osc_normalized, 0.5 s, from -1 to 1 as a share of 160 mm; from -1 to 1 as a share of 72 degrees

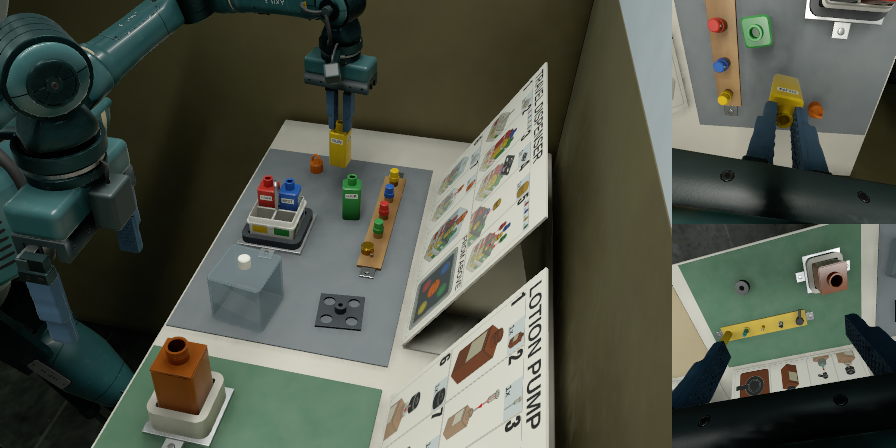R 371 -189 318, 0 0 -100, 0 100 0, 110. L 452 428 149, 1 1 -100, -99 16 0, 15. Base. Camera 681 -582 743, -18 76 -62, 97 23 1

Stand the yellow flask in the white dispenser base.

[0.000, 0.000, 0.000, 0.000, 0.000, 0.000, -1.00, -0.380, -0.607, 0.274, -0.002, 0.000, 0.089, 0.86, 0.000, 0.000, 0.000]
